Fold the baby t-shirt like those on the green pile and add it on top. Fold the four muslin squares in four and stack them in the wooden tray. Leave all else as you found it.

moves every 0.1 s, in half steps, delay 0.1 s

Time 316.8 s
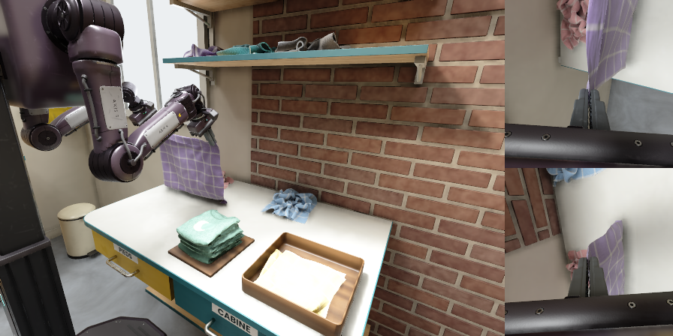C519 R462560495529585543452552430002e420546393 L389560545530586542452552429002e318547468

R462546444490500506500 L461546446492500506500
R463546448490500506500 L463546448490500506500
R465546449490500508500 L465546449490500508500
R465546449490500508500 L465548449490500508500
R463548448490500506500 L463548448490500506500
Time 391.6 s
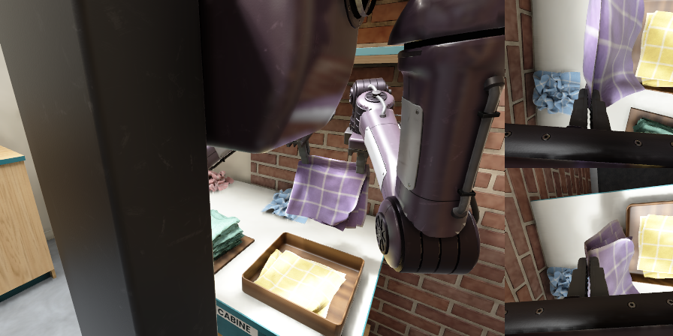C519 R576558415518594529447534422003e558546315 L543558436527594523447534422003e466546376

hold
hold
hold
hold
hold
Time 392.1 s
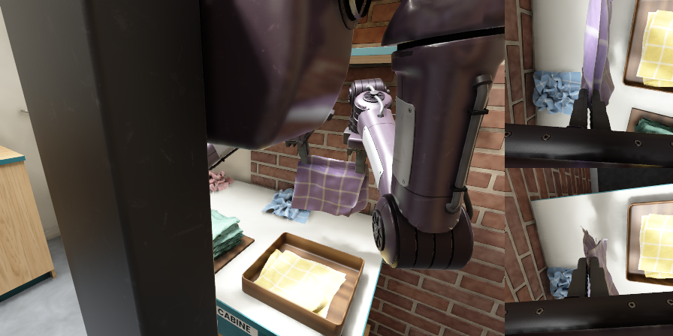C519 R576558416519594529447535422003e558546315 L543558437528593522448534422003e466546377

hold
hold
R504502493500500500500 L499502496
hold
hold
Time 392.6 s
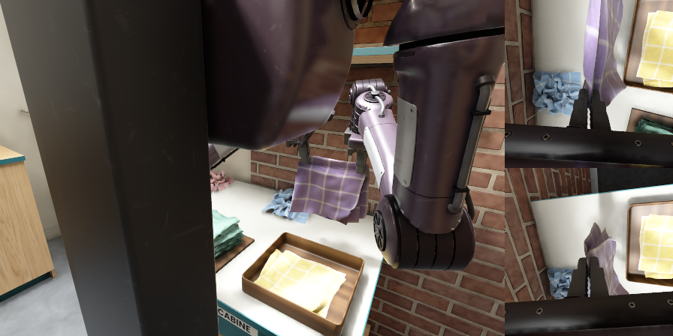C519 R576558415519594529448534422003e558546314 L543559437528593522448534422003e465546376

hold
hold
hold
hold
hold
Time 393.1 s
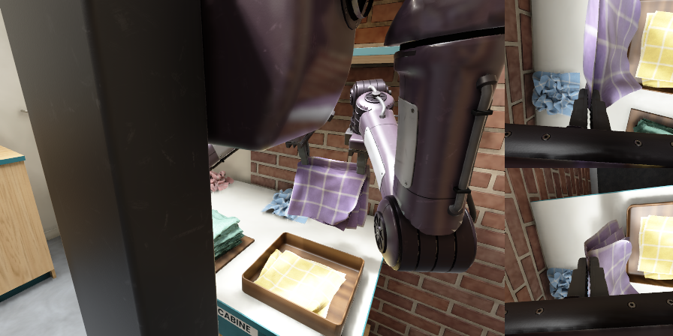C519 R576558415519594529447534422003e558546314 L543559436528593522447534422003e465546376

hold
hold
hold
hold
hold
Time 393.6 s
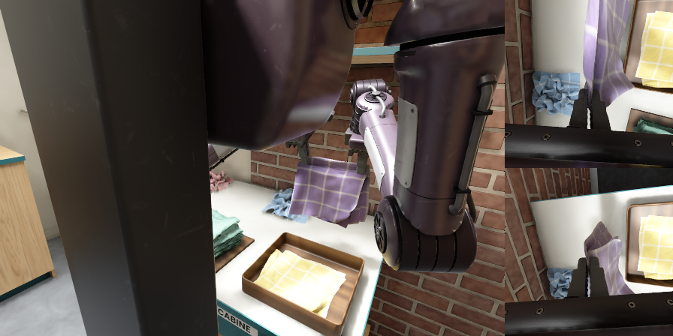C519 R576558415519594529447534422003e558546314 L543559436528593522447534422003e465546376

hold
hold
hold
hold
hold
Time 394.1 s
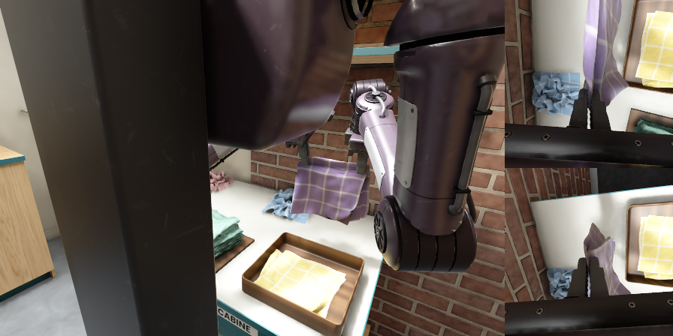C519 R576558415519594529447534422003e558546314 L543559436528593522447534422003e465546376

hold
hold
hold
hold
hold
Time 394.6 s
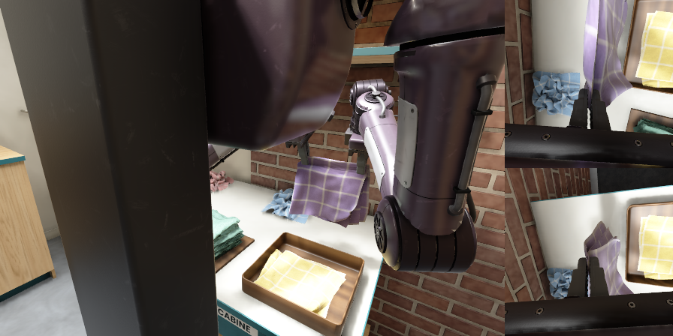C519 R576558415519594529447534422003e558546314 L543559436528593522447534422003e465546376

hold
hold
hold
hold
hold
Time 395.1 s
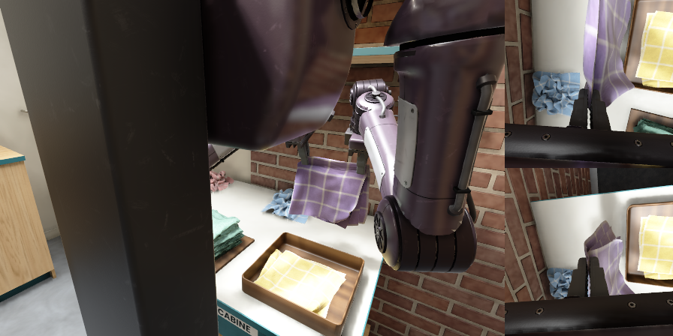C519 R576558415519594529447534422003e558546314 L543559436528593522447534422003e465546376

hold
hold
hold
R509510506 L510508509
R517522516 L518520521
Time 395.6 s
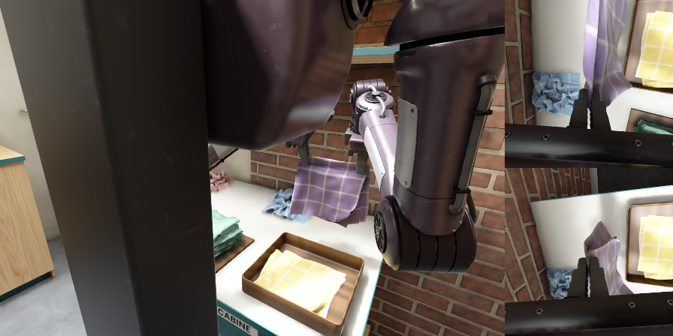C519 R576558415519594529447534422003e558546314 L543559437528593522447534422003e466546377

R523532526 L526530531
R526540531 L529538533
R524544528 L527542533
R521548525502502500500 L526544529502502500500
R517550522 L521548523
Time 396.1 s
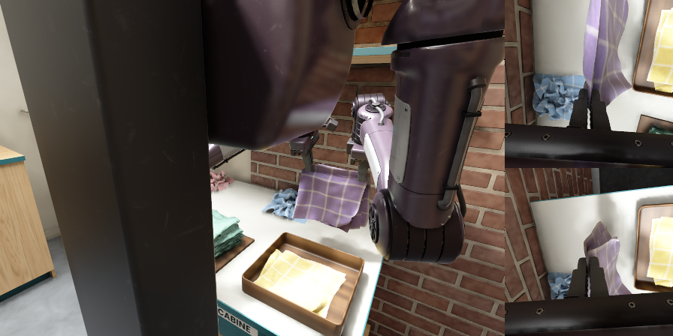C519 R581567422519594529447534422003e557546318 L548568444527594522447534422003e467545382

R516554520502500499500 L520552521502500499500
R516558518504500499500 L518558519503500497500
R515562516504500499500 L517560516503500497500
R508552508504500499500 L510552509505500497500
R502540499505500497500 L504540501505500497500
